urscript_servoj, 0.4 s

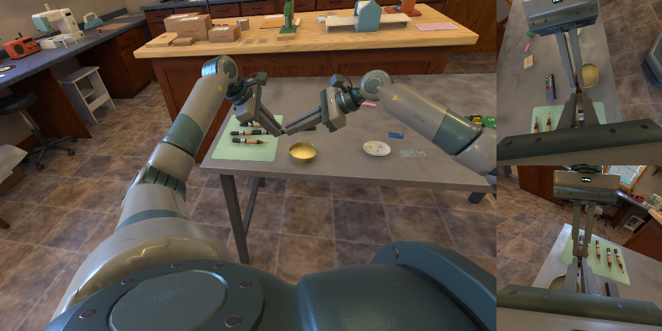R joints 53 9 -46 76 -108 60 -50, 739 132 97, 23 80 -56, 97 -11 23, 9. L joints 53 28 -33 81 -109 88 -70, 743 174 94, 20 -53 -82, -95 11 -30, 14. Torso joints 623. Camera 77 205 526, 76 8 -65, 2 -99 -10
servoj([0.9261, 0.1589, -0.8079, 1.3253, -1.8892, 1.0497, -0.8696]) # right
rq_move(238) # right
servoj([0.9267, 0.4967, -0.5801, 1.4196, -1.9038, 1.5405, -1.2233]) # left
rq_move(226) # left
set_torso([0.623])

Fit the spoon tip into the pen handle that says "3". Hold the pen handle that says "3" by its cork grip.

servoj([0.9265, 0.1384, -0.8049, 1.2989, -1.8748, 1.0363, -0.8914]) # right
rq_move(255) # right
rq_move(255) # left
